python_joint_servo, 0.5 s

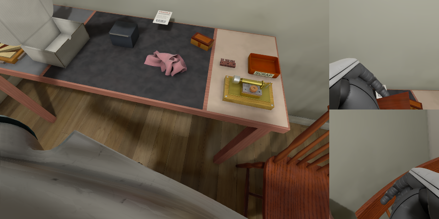R joints -20 128 -21 116 135 32 53, 520 -421 222, 58 58 -57, 71 -71 0, 24, tips 15 19 124, 15 74 125, 6 44 74. L joints -11 85 39 96 113 -55 39, 500 439 392, 28 -76 -59, -94 -34 -1, 12, tips 15 -27 124, 15 -66 125, 7 -44 68. Torso joints 308. Base. Head 26 60. Camera 128 29 546, 45 22 -87, 44 -90 0
right.servo_j([-0.352, 2.233, -0.364, 2.025, 2.359, 0.567, 0.932])
right.gripper.move(0.024)
right.move_thumb(0.015, 0.019, 0.124)
right.move_index(0.015, 0.074, 0.125)
right.move_middle(0.006, 0.044, 0.074)
left.servo_j([-0.185, 1.480, 0.687, 1.675, 1.974, -0.952, 0.673])
left.gripper.move(0.012)
left.move_thumb(0.015, -0.027, 0.124)
left.move_index(0.015, -0.066, 0.125)
left.move_middle(0.007, -0.044, 0.068)
torso.move(0.308)
base.move(0.000, 0.000, 0.000)
head.move(0.451, 1.051)

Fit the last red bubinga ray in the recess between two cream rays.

right.servo_j([-0.350, 2.235, -0.365, 2.028, 2.361, 0.569, 0.931])
left.servo_j([-0.185, 1.477, 0.688, 1.674, 1.973, -0.954, 0.672])
left.gripper.move(0.000)
left.move_thumb(0.015, -0.031, 0.123)
left.move_index(0.016, -0.062, 0.124)
base.move(-0.006, 0.035, 0.000)
head.move(0.450, 1.052)
